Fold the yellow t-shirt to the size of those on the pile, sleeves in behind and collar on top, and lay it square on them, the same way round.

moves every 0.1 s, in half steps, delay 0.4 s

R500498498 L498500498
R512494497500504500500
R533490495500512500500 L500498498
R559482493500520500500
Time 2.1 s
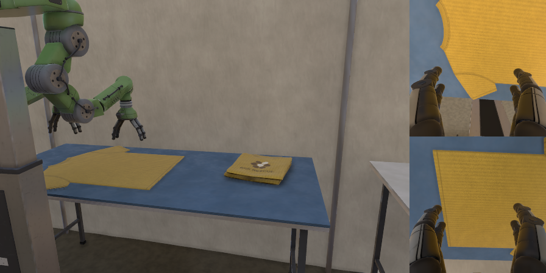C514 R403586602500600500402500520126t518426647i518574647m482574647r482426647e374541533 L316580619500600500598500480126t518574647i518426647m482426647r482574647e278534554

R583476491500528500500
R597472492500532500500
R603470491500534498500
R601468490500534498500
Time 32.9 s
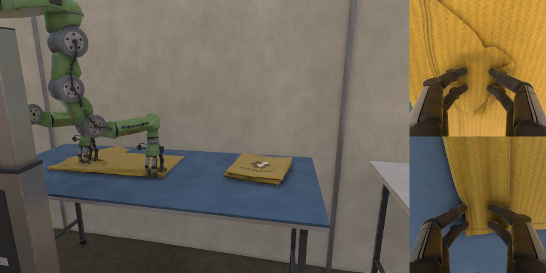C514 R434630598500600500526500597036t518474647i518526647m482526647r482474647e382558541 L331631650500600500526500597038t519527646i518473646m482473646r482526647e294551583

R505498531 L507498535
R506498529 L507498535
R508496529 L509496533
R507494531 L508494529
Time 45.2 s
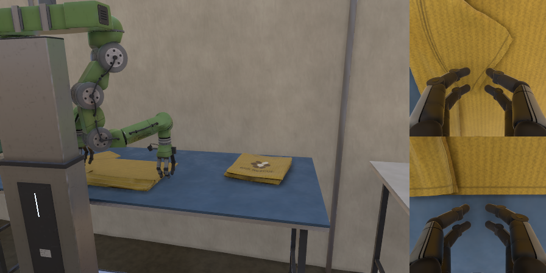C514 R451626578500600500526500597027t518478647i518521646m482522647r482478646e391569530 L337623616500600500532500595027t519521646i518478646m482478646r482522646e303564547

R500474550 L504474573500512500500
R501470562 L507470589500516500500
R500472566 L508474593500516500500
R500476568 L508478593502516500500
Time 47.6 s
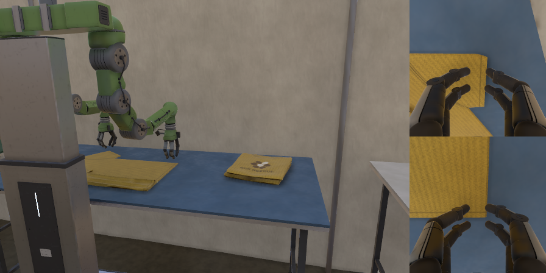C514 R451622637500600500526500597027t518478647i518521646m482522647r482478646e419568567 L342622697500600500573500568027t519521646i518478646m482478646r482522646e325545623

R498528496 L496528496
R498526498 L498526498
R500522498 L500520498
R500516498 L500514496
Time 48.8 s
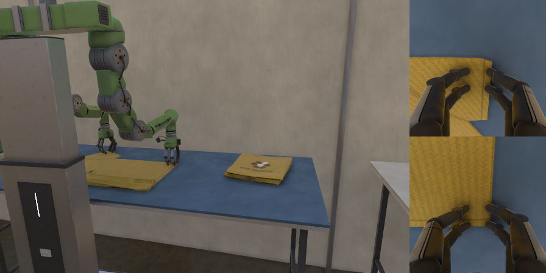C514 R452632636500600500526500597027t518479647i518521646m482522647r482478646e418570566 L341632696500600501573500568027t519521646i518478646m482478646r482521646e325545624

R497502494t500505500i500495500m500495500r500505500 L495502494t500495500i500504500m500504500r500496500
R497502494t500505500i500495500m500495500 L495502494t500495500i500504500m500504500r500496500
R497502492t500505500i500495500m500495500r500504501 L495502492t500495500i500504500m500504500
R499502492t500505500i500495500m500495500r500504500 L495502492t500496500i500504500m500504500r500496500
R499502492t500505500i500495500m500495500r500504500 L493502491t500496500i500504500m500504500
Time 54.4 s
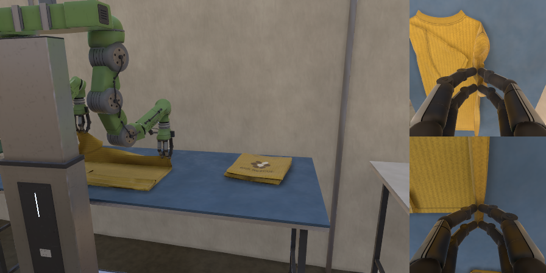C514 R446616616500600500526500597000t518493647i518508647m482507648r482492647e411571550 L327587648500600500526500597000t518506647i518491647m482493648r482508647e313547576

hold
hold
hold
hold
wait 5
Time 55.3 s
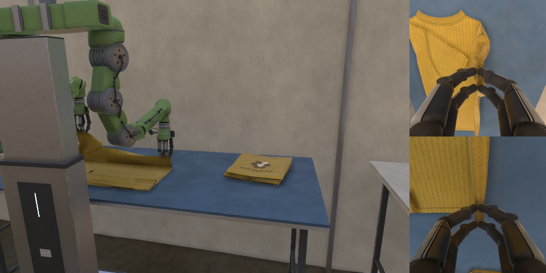C514 R446616616500600500526500597000t518493647i518508647m482507648r482492647e411571550 L327587648500600500526500597000t518506647i518491647m482493648r482508647e313547576

hold
hold
hold
hold
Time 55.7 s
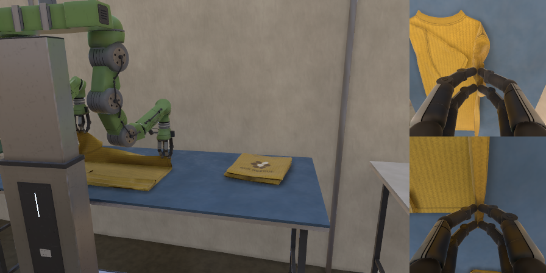C514 R446616616500600500526500597000t518493647i518508647m482507648r482492647e411571550 L327587648500600500526500597000t518506647i518491647m482492648r482508647e313547576

hold
hold
hold
hold
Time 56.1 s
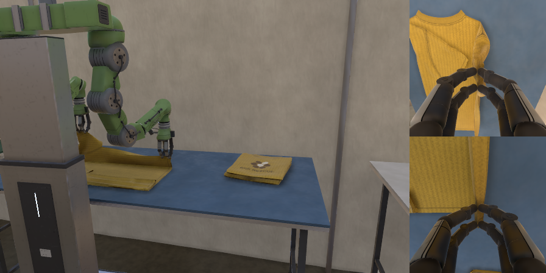C514 R446616616500600500526500597000t518493647i518508647m482507648r482492647e411571550 L327587648500600500526500597000t518506647i518491647m482492648r482507647e313547576

hold
hold
hold
hold
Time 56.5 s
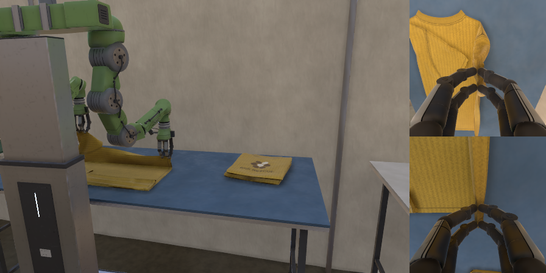C514 R446616616500600500526500597000t518493647i518508647m482507648r482492647e411571550 L327587648500600500526500597000t518506647i518491647m482492648r482507647e313547576

hold
hold
hold
hold
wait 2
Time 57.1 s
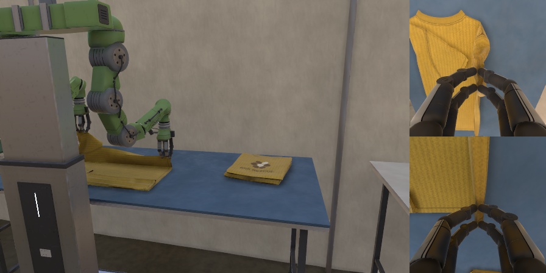C514 R446616616500600500526500597000t518493647i518508647m482507648r482492647e411571550 L327587648500600500526500597000t518506647i518491647m482492648r482507647e313547576

hold
hold
hold
hold
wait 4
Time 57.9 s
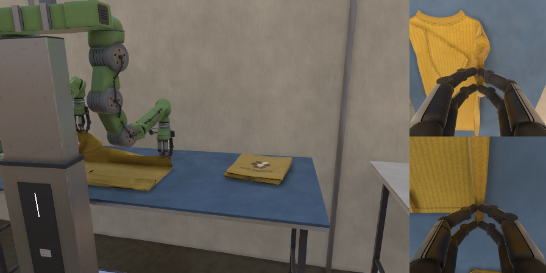C514 R446616616500600500526500597000t518493647i518508647m482507648r482492647e411571550 L327587648500600500526500597000t518506647i518491647m482492648r482507646e313547576

hold
hold
Lr500463474
hold
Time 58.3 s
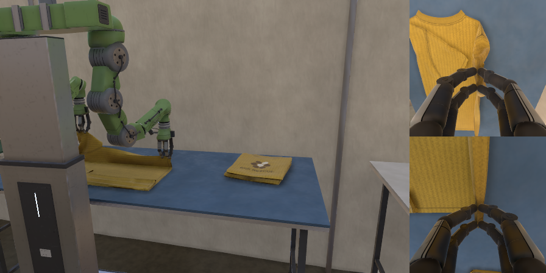C514 R446616616500600500526500597000t518493647i518508647m482507648r482492647e411571550 L327587648500600500526500597000t518506647i518491647m482492648r482507646e313547576

L498500496
R499500494 L495502486500496500500
R497500490 L492506473500490500500
R495502484 L489514463500486500500
R496504482 L488524455500484500500e490510455
R494508481 L486534451500482500500e490512449
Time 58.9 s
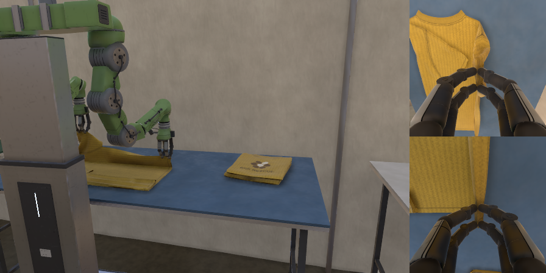C514 R446616616500600500526500597000t518493647i518508647m482507648r482492647e411571550 L327587648500600500526500597000t518506647i518491647m482492648r482507646e313547576

R493510483 L486540451500482500500
R495512484 L486546451500482500500
R496512482 L486548451500482500500
R494514481 L486548449498482500500
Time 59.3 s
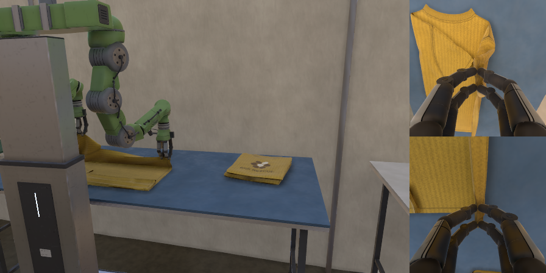C514 R446616613500600500526500597000t518493647i518508647m482507648r482492647e409571547 L325590641500600500517500599000t518506647i518491647m482492648r482506646e311549568

R494516481 L486548449498482500500
R496516480 L484550448500482500500
R494516479 L484550450500482500500
R494516481 L486548451500482500500
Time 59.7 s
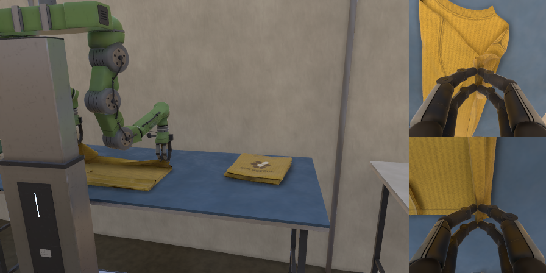C514 R445619610500600500526500597000t518493647i518508647m482507648r482492647e408572544 L322600631500600500504500600000t518506647i518491647m482492648r482506646e309554557

R496516482 L488548453500484500500
R496516482 L488546457500484500500
R495516484 L487544459500484500500
R495514484 L489538465500488500500
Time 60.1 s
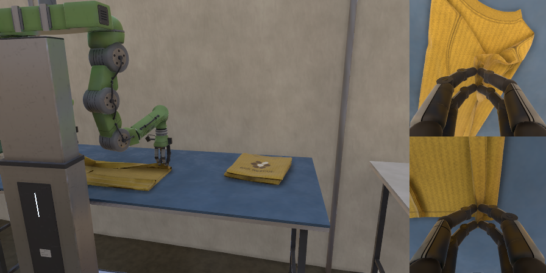C514 R443623606500600500526500597000t518493647i518508647m482507648r482492647e405573540 L319610620500600500490500600000t518506647i518491647m482492648r482506646e308558545

R495514486 L492532471500490500500
R497512490e497498494 L494528475500492500500e498508474
R499510492e495494494 L496522482502494500500
R499506494e497496494 L497514488500496500500
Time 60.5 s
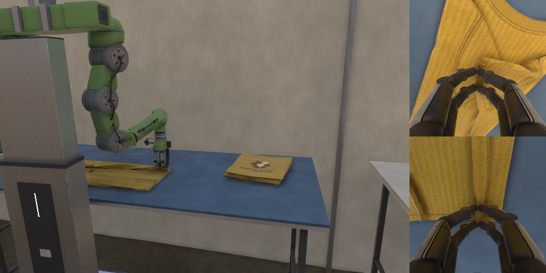C514 R442626602500600500526500597000t518493647i518508647m482507648r482492647e403573537 L316620611500600500478500598000t518506647i518491647m482492648r482506646e307560535

L497508494500498500500
L498504498500498500500
R500500498
L500500500
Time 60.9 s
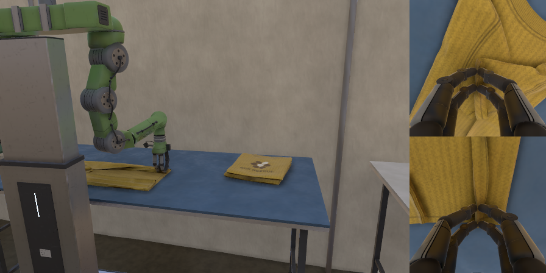C514 R442629600500600500526500597000t518493647i518508647m482507648r482492647e402573534 L315627606500600500472500596000t518506647i518491647m482492648r482506646e307560529

hold
hold
hold
R500500500
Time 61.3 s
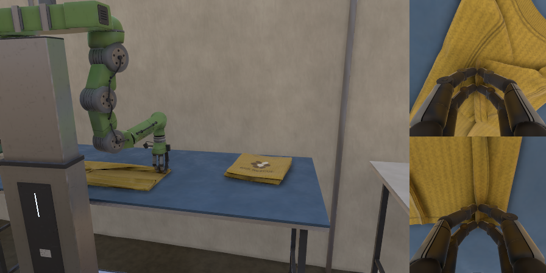C514 R442629599500600500526500597000t518493647i518508647m482507648r482492647e402573534 L315628605500600500471500596000t518506647i518491647m482492648r482506646e307560529

R500502502
hold
hold
L500500500
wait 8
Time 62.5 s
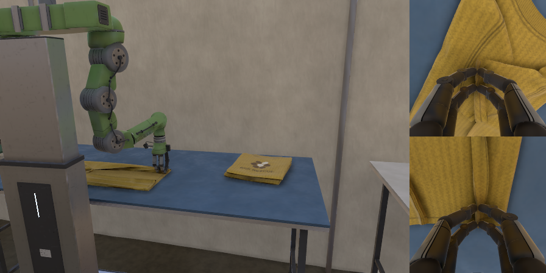C514 R442629600500600500526500597000t518493647i518508647m482507648r482492647e402573534 L315628605500600500471500596000t518506647i518491647m482492648r482506646e307560529

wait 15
R500498498t500522486i500468479m500469479r500530480 Lt501479487i500532480m500532478r500472482
Rt500500496i500494494m500494493r500505494 L500500500t501501496i500507494m500507493r500497496
R500500500t500481499i500517499m500518499r500482499 Lt500520499i500484499m500483498r500520501
R500502500t500477500i500523500m500523500r500477500 L500502500t500524500i500477500m500477499r500525502
R500502500t500478501i500525502m500525501r500476502 Lt500523501i500475502m500476501r500525502
Rt500491501i500512501m500512501r500488501 Lt500509501i500488501m500488501r500512501
Rt500499500m500503500r500497500 Lt500501500i500497500m500497500r500503500
hold
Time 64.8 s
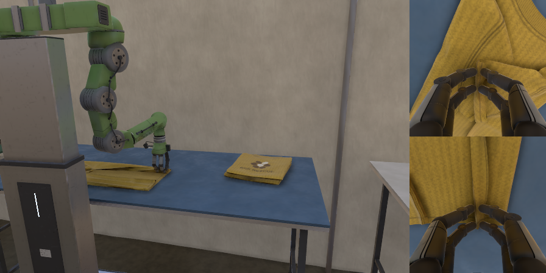C514 R442629600500600500526500597015t518483646i518514645m482514646r482485645e402573534 L315628605500600500471500596015t518517646i518486645m482486646r482514645e307560529

Ri500499500r500501500
R498500498 L500500498
R498500496 L501500494
R497500490 L503500488
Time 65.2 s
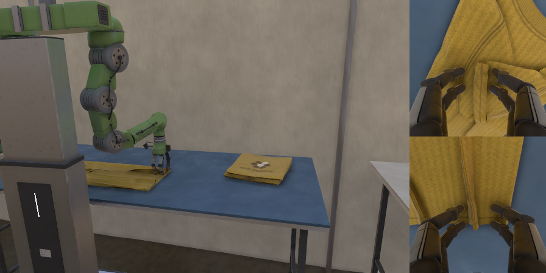C514 R442630600500600500526500597046t518469647i518531647m482531647r482469646e402573534 L315628605500600500471500596046t518531647i518469647m482469647r482531647e307560529

R496500482 L504500482
R492500475e493496489 L506500476e488502479
R490498471 L509500471
R491498467 L509500469
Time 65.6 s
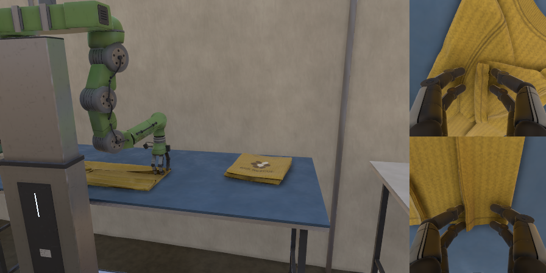C514 R442630599500600500526500597045t518469646i518530647m482531647r482469646e402573534 L315628604500600500471500596046t518531646i518469646m482469647r482531647e306560528

R491500467 L509500467
R491502469 L509500469
R491500469 L509500469
R491498469 L509498469
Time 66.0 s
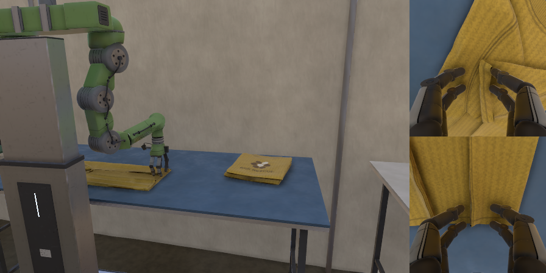C514 R440630594500600500526500597045t518469646i518530647m482531647r482469646e399572530 L317628599500600500471500596046t518531646i518469646m482469647r482531647e304560524

R493494469 L509496471
R492488471 L508488473
R494480477 L506478476
R496466482 L506466482
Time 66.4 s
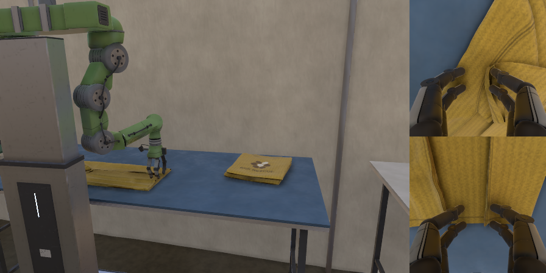C514 R438630587500600500526500597045t518469646i518530647m482531647r482469646e394570525 L319628592500600500471500596046t518531646i518469646m482469647r482531647e299557519

R495454486 L505454486
R497444492 L505444490
R498444496 L502444494
R500464498 L500464498
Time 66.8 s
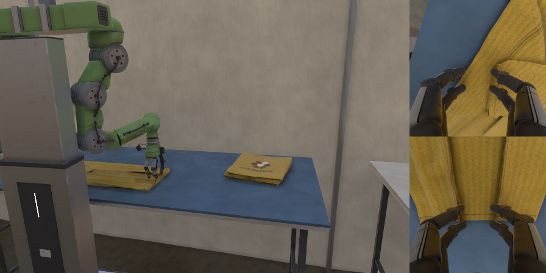C514 R437626581500600500526500597045t518469646i518530647m482531647r482469646e390568521 L320624587500600500471500596045t518531646i518469646m482469647r482531647e292554516

hold
Le500546504
L502500500
R500500502
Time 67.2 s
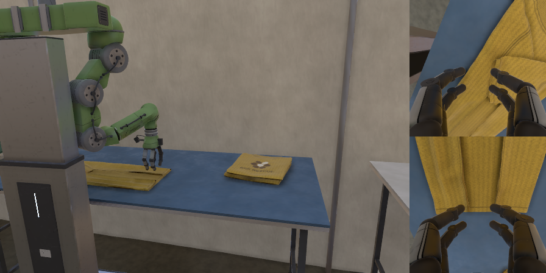C514 R436615579500600501526499597045t518469646i518530647m482531647r482470646e389566520 L321613585500600500471500596045t518531646i518469646m482469647r482531647e288550515

hold
R500498500
R500500500
hold
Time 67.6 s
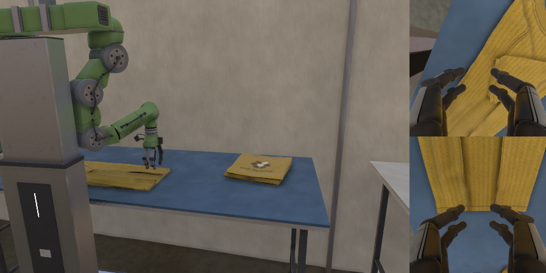C514 R436614579500600500526500597045t518469646i518530647m482531647r482470646e389566520 L321613585500600500471500596045t518531646i518469646m482469647r482531647e288550515

hold
hold
hold
R500500502i500499500m500499500 L502500502500502500500
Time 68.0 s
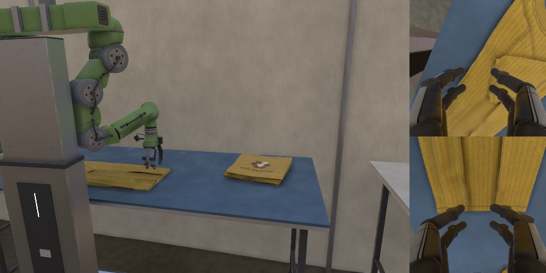C514 R436614579500600500526500597045t518469646i518530647m482531647r482470646e389566520 L321613585500600500471500596045t518531646i518469646m482469647r482531647e288550516

R497498508500494500500t500505500i500494500m500495500r500505500 L503498514500508500500t500495500i500505500m500505500r500495500
R495496514500488500500 L506496529500516500500e522524520
R492496521500480500500t500505500m500495500r500505500 L512494543500526500500t500495500i500505500m500505500r500495500e531540537
R490494527500474500500t500503499i500494499m500494499r500505499e512502503 L517492556500532500500t500497499i500505499m500505499r500495499e536550551
R489494531500472500500t500509498i500486496m500486496r500513497 L517492562500536500500t500490497i500514496m500515496r500485496e535542559
R487494531500472500500t500500501i500501500m500499500r500500501 L517494562500536500500t500498500i500503500m500503500r500497500e533530559
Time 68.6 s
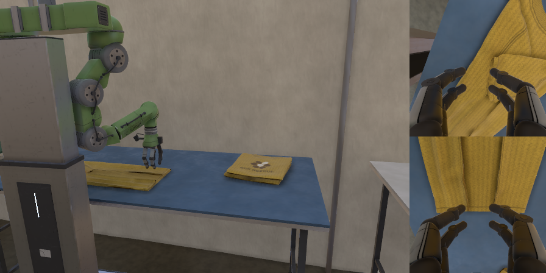C514 R436614580500600500523500597039t518472646i518527647m482528647r482472646e390566520 L321612587500600500475500597041t518528646i518471646m482471647r482528647e289550516

R486494529500472500500t500498501m500504501r500497501 L517494560500538500500t500502501i500497501m500497501r500503501
R486494527500472502500 L515494557500538500500t500505502
R486496527500472502500 L515494555500536500500i500496501
R486496527500472500500i500501500 L516496553500536500500
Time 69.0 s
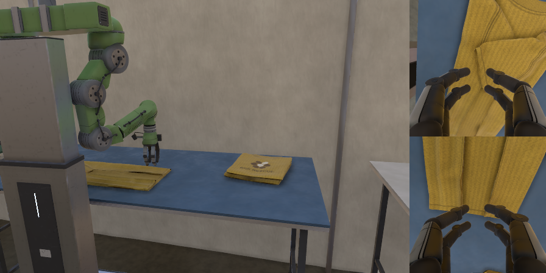C514 R433613586500600500504500600022t518479645i518517645m482518645r482481645e394566521 L325611598500600500499500600023t518520645i518481644m482482645r482518645e296559526

R484496525500472500500 L516496553502538500500
R484496525502472500500 L516496552502538500500
R500500500500500500500 L500500500500500500500
hold
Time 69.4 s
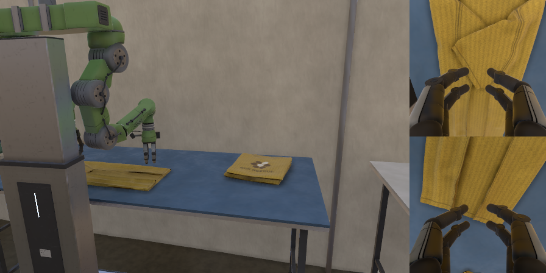C514 R430612592500600500483500599033t518476647i518524647m482524646r482476647e398566524 L328610611500600499526501597032t518524647i518476646m482476646r482524646e302563539

hold
hold
hold
R500500504
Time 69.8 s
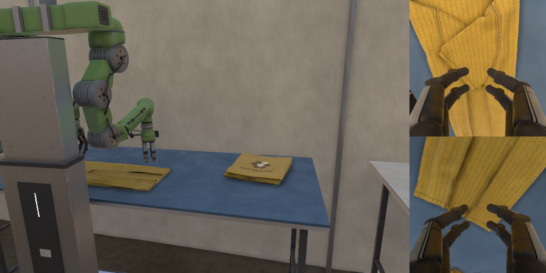C514 R429612595500600499475501597033t518476647i518524647m482524646r482476647e400566526 L329610616500600499537501593033t518524647i518476646m482476646r482524646e305563546

R502500518500494500500 L503500510500508500500
R507500535500488500500 L508500521500516500500
R513502555500480500500 L511498533500526500500
R516504570500474500500 L514498543500534500500
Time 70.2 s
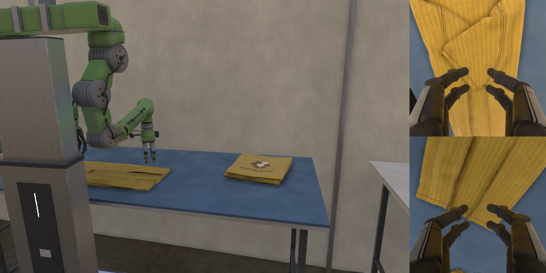C514 R429612594500600499475501597033t518476647i518524647m482524646r482476647e400566525 L329610615500600500536500593033t518524647i518476646m482476646r482524646e304563545

R514502571502472500500 L516500548500538500500
R511502565502470500500 L516500548502538500500
R508502553502470500500 L516498546502538498500
R505500539502472500500 L516498544502538498500
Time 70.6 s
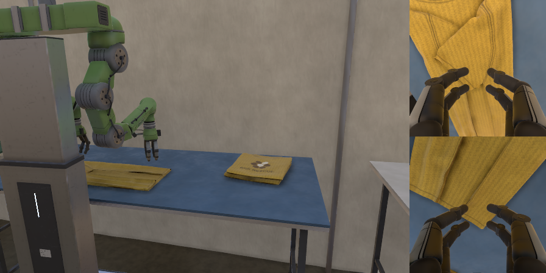C514 R431612603500600499465501593033t518476647i518524647m482524646r482476647e403567532 L331610620500600499550501587033t518524647i518476646m482476646r482524646e306563549

R500498526502472500500 L515498541502538500500
R492498521502472500500 L515500539502538500500
R482498519502472500500 L515500539500536498500
R476498518500472500500 L515502539500536498500
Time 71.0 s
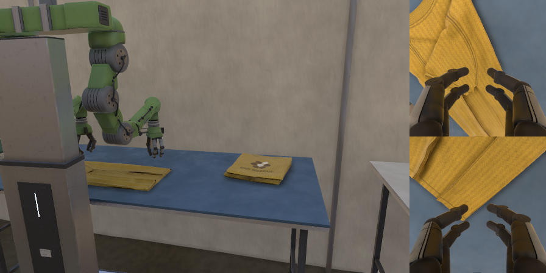C514 R433613617500600499445501584033t518476647i518524647m482524646r482476647e408568545 L335610631500600499572501569033t518524647i518476646m482476646r482524646e309563559

R468498517500472500500 L515502539502538500500
R460498517500472500500 L515504539502538500500
R454498516502472500500 L515504539502538498500
R453498514502472500500 L513504535500536498500
